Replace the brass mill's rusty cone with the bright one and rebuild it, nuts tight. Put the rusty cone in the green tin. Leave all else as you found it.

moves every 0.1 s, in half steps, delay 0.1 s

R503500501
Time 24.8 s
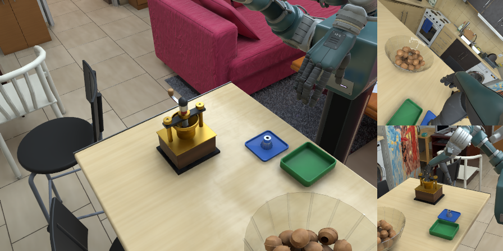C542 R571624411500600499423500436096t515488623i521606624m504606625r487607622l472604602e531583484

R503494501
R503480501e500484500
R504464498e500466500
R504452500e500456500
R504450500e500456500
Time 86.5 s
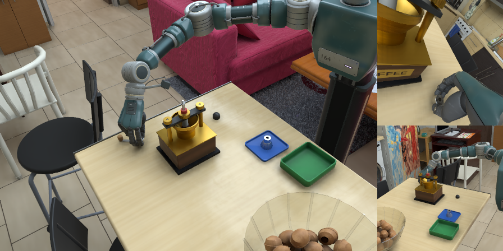C542 R445694451500600500478500402017t515530624i523562625m506563625r490543556l478542551e502631534

Rt500499500i500502500m500502500
Rt500498500i500502500m500502500
Rt500495500i500506500m500506500r500499501l500499501
Rt500493500i500507500m500507500r500497503l500500503
Rt500495500i500506500r500498506l501498505
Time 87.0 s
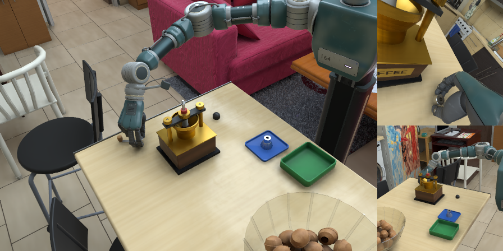C542 R445695451500600500478500402025t515526624i523565625m507567625r490542556l478542551e502631534

Rt500498500l500499503
Rr500500503l501498504
Ri500501500r500500502
R504496500r500500502l501499503
R504484500r500500502
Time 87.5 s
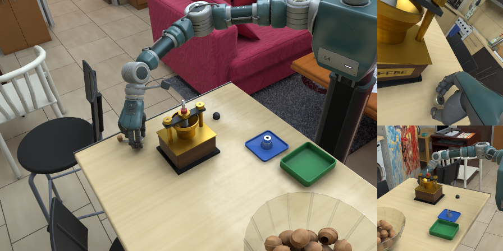C542 R445695451500600500478500402035t515522624i524571625m507572625r490540563l479539558e502631534

R503470501r500500502
R502460499r500500502l500500501
R504462498
R504472498
R504484498
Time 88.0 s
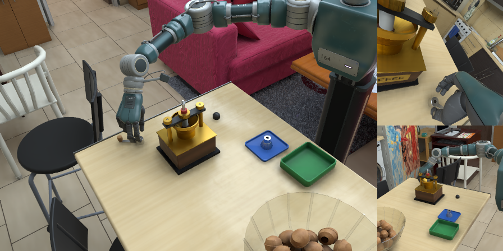C542 R445687451500600500478500402035t515522625i524572625m507572625r490540566l479539559e502629535

R504494500
hold
R503498501
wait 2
Rt500496501i500505502m499496498
Rt500486501i498516502m498483487
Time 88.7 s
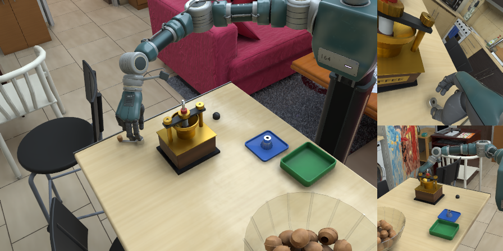C542 R445686451500600500478500402035t515522625i524572625m507572625r490540566l479539560e502628535

Rt500475500i496526500m499474469
Rt500472498i495527497m501477460
Rt500479497i493517496m501490469
Rm501498481
Rm500500491
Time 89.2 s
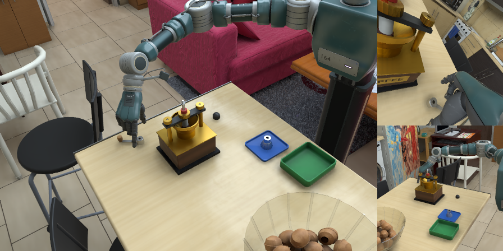C542 R445686451500600500478500402069t515490624i517604624m506543581r490540566l479539560e502628535

Rm500500495
Ri500501500
hold
R504494498
R504482498
R504466500500502500500t500509501i500497501e497482497
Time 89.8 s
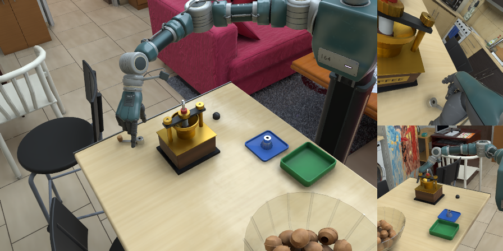C542 R445686451500600500478500402072t515488623i515606623m506544574r490540566l479539560e502628535

R508444499499510498500t500514502i500491502
R514426498498518495500t500516501i500489502
R525416493497526493500t500513500i500488500
R533416492498532490500t500512500i500489500
R543420488496534491500t500513500i500489500
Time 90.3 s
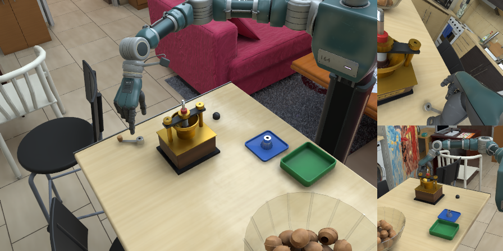C542 R448671450503600498467500406049t515505624i515593626m506544574r490540566l479539560e503621538

R548424485496536491500t500514500i500487500
R554428484496536491500t500512500i500488500e507468515
R558432483494536492500t500508500i500488500e508464512
R564438482494534492500t500499500i500497500e507472510
R568442481493536490500t501507498i501491498m500500498r500500499l500501499e505480506
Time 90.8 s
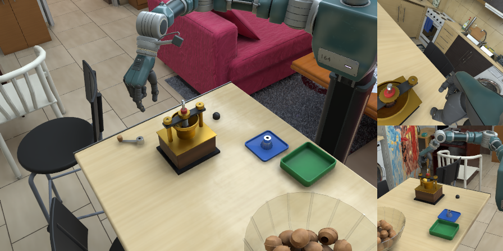C542 R460651446510599492439500421021t515523624i515575626m506543574r490540566l479539560e505613544

R572446479491536491500t500501500i500496500m500500501r500500501l500501500e504480505
R573456478492534492500t500505499i500493499m500500499r499500500e503476497
R572470479493526494500t499498501i499501501m500500501r500500501l500500501e501482493
R562484481496518495500t500504499i500496499r500500499l500499500
R543502488497510499500t501511498i501490498m500500498r500500497l500500498
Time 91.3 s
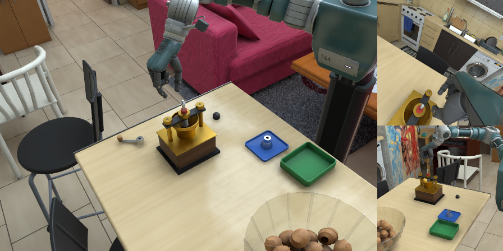C542 R479639440513597481418500442014t515526624i515568625m506543573r490540566l478540560e506607544

R527514492t500499500i500501500m500500501r500500501l501500500
R514516496499502498500r500500501
R505510498
R502504499500500500500
hold
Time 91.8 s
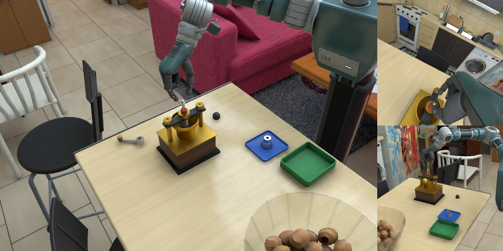C542 R485641438513597479415500447015t515526624i515568625m506543574r490540566l479539560e506607544

hold
R504512500
R504526500
R504542500
R504548498
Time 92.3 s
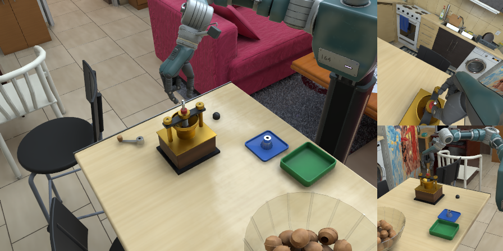C542 R485644439513597479415500447016t515525624i515569625m506543575r490540566l479539560e506608544

R504542498
R502530499
R503518501
R503510501
R504504500
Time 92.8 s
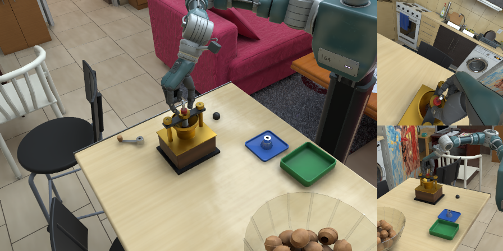C542 R484654438513597479415500447016t515525624i515569625m506543575r490540566l479539560e505612544

hold
hold
Rt500502500i500499500
Rt500508500i500493500
Rt500511500i500490500
Rt500505500i500494500
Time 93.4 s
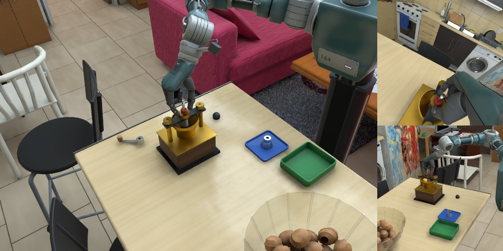C542 R485654438513597479415500447013t515528624i515567625m506543575r490540566l479539560e505612545

Rt500503499i500497499m500500499r500500499l500500499
Rt501507497i501493497m500500497r500500497l500500497
hold
Rt501507498m500500497r500500497l501500497
Rm500500497r500500497
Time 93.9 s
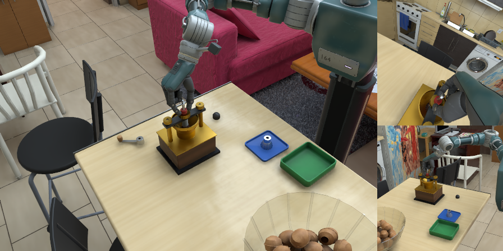C542 R485655438513597479415500447008t515530624i515564625m506543572r490540563l479539557e505612545

Rm500500497l501501498
Rm500500497r500500497l500500498
R502496499
R502484499m500500497r500501497l500500498
R504466500
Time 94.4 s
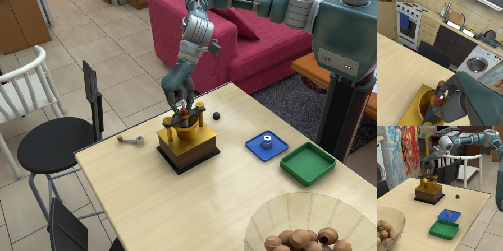C542 R484654438513597479415500447009t515530624i515564625m506543568r490540559l479540554e505612545

R504446500m500500497l500501498e502478495
R504434498e502474495
R508438494t501507499m500501498r499501499l500501499e500478491
R518454486502502499500m500501498l500501499e497478479
R535478467502508499500t500503499i500498500m500501499r499502499
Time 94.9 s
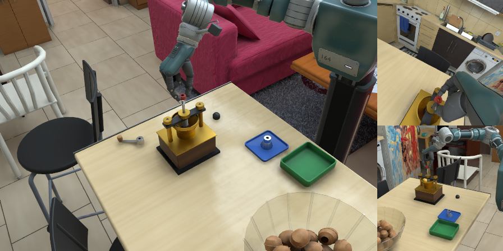C542 R485640438513597479415500447006t516532624i515562624m506544564r490541557l478541552e506607543

R551500449501514502500t499501499i500499500m500500501r500501501l500500501
R567524435501520502500m500500503r500500502l501499502
R574538430500528500500t500502500i501497500m500499504r500499503l501499503
R575550427500532500500e490486395
R572558431498532501500i500496499e498490387
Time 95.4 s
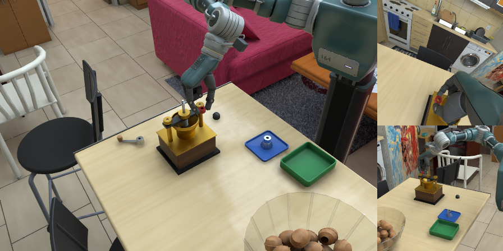C542 R500644423509597478407500463007t515532624i516563625m507544566r490541559l479540554e503602527

R569564434498532501500t500504499
R566570438500532500500t500503499i500497499
R562576442500534500500t500504499
R559582445500534500500e523532385
R553588452501532502500r500500501
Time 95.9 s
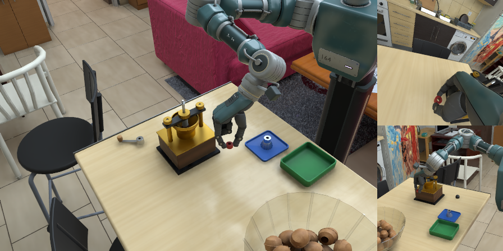C542 R516663406502597476400500492006t515532624i515562625m507543567r490541560l479540554e504604496

R547592457501530502500
R535592467498528501500
R525586478498522501500e525554443
R515572489500514500500e519542463
R509554496500506500500e511534480
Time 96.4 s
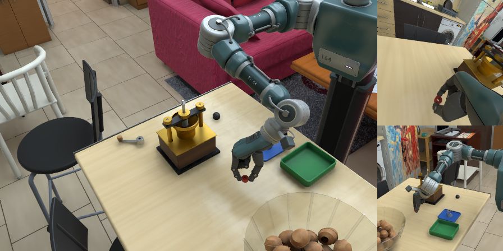C542 R525687397496597476401500516006t515532624i515562625m507543567r490541561l479540554e512618473

R504540500e505526491
R502528499
R502520499
R503510501t500503500
R503504501t500501500i500499500
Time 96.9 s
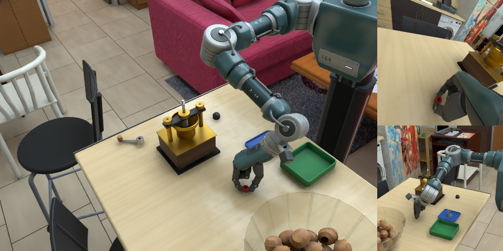C542 R526696396496597476401500517006t515532624i515563625m507543567r490541561l479540554e513624470

Rt500499500i500501500
Rt500498500i500501500
Rt500497500i500502500
Rt500496500i500502500
Rt500494500i500504500
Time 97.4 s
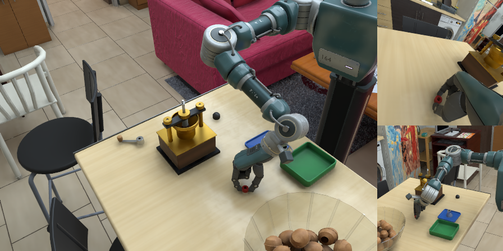C542 R525696396496597476401500517008t515532624i515564625m507544567r490541561l479540554e513624470

Rt500494500i500505500
Rt500494501i500505500
hold
Rt499496501
Ri499499500
Ri500498500
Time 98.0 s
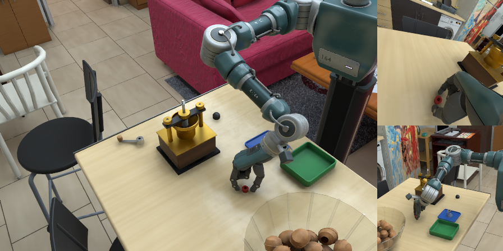C542 R525696396496597476401500517015t515527624i515570625m507544567r490541561l479540554e513624470

R504502500t499496500i500498500
hold
Rt499492500i500502500m500500502r500500501l500500501
R504500500t499492501i500503500m500499503r500500502l500499502
R504498500t499492501i499504500m500500505l500499504
R504486500i500502500m500500504r500500502l501499503
R503470501t500493500i500504500r500500502l500500502
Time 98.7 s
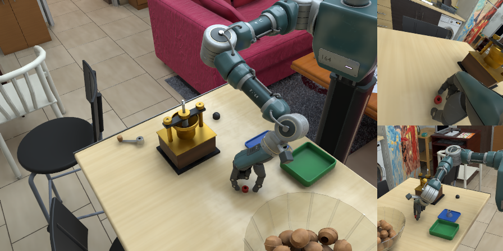C542 R526695396496597476401500517022t515520624i515571625m507543571r490541562l478539557e513624470

R499444503t500496500i500505500m500500502r500500502l500500502
R494424507500502500500t501499500e493454514
R485410515t501502500r500499501e489446525
R478402525500502500500r500499501e483444540
R468404536e483446549
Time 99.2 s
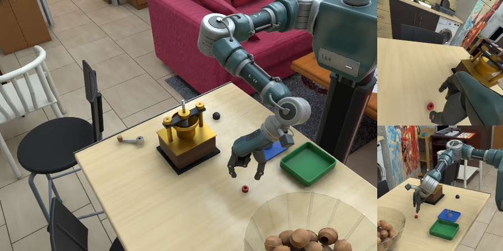C542 R524680398496597476402500518030t515515624i515577625m507543574r490541565l478539560e511615474

R461408541500502500500r500500501
R456416548
R451422552500502500500
R446428557
R444432560503502501500e487470578
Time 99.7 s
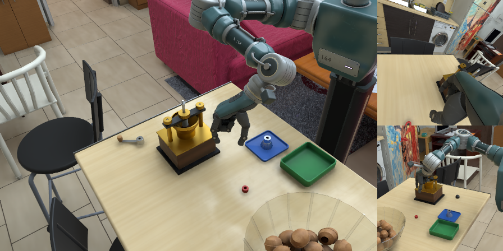C542 R513657409496597476402500519029t515516624i515577625m507543574r490541566l478539560e506603490

R441436564e490474581
R440442566500502500500e495480581
R438452567500504500500
R438460567
R444476560
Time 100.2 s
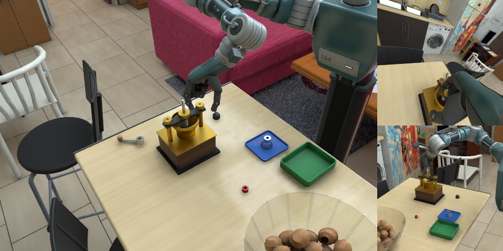C542 R496641427495597476402500521029t515516624i515577625m507543574r490541566l478539560e504597512

R453490552
R469506534
R484518518
R496518506
R503512501
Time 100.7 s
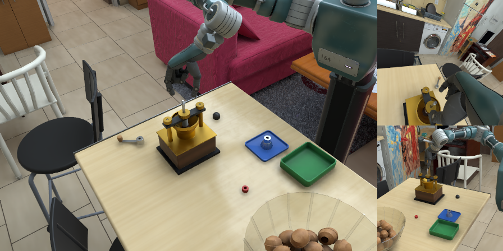C542 R485640438495597477402500522029t515516624i515577625m507543574r490541566l478539560e503600526

hold
hold
hold
R503514501
R503532501e499506503
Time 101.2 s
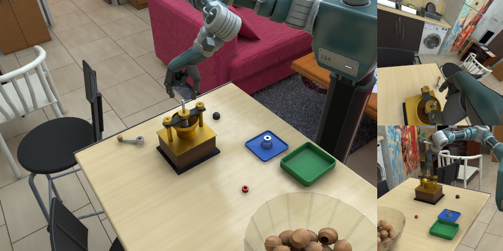C542 R485641438495597477402500522029t515516624i515577625m507543574r490541566l478539560e503601526

R501550502
R503558501
R503556501
R502542499
R504524500
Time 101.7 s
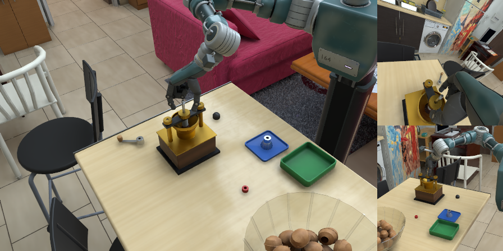C542 R485654439495597477402500522029t515516624i515577625m507543574r490541566l478539560e502605526

R504512500
hold
hold
Rt500503500i500498500
Rt500508500i500492500
